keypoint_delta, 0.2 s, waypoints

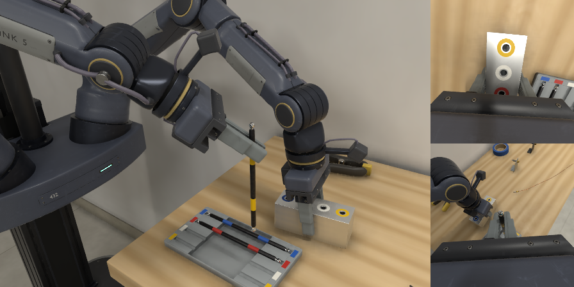R 41 254 464, 77 64 2, 3 0 -100, 7. L 156 460 557, 13 99 -8, -51 0 -86, 50. Camera 487, -3 46 89, 100 6 0

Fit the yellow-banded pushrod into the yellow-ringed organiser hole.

R500500500499499494499500507 L480499517502500509496500490
